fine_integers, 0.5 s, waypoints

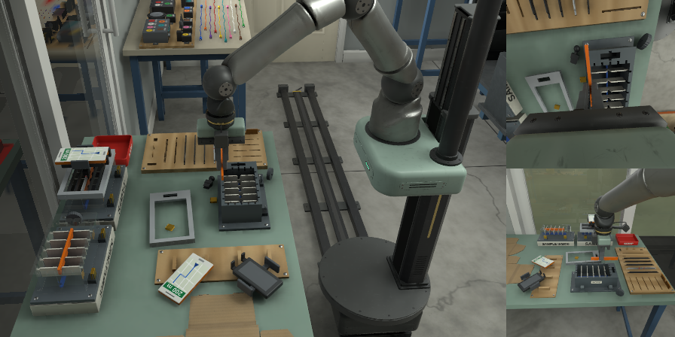R 564 251 953, 1 -1 -100, -100 0 -1, 4. Base. Camera 571 1276 1674, -7 -81 -58, -100 8 1
56364,25085,95325,22173,-22240,129,371,0,0,0

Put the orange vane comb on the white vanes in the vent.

52104,30159,93878,22145,-22202,37,0,-2,-2,0
